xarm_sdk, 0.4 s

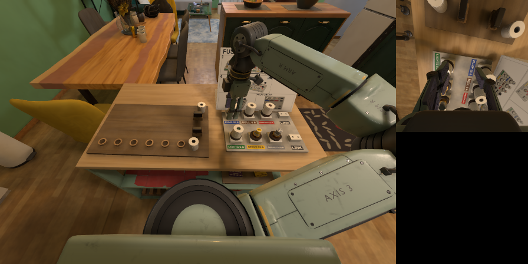R 629 -125 155, 0 0 -100, 99 16 0, 56. Base. Head 1 53. Camera 230 1 537, 60 1 -80, 1 -100 0
arm.set_servo_cartesian([628.9, -124.7, 155.1, -179.9, 0.0, 99.3])
arm.set_gripper_position(398)
base.move(0.0, 0.0, 0.0)
head.move(0.8, 53.4)

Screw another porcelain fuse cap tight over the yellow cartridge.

arm.set_servo_cartesian([674.3, -87.8, 149.5, -180.1, -0.2, 145.9])
base.move(-0.2, 0.0, 0.0)
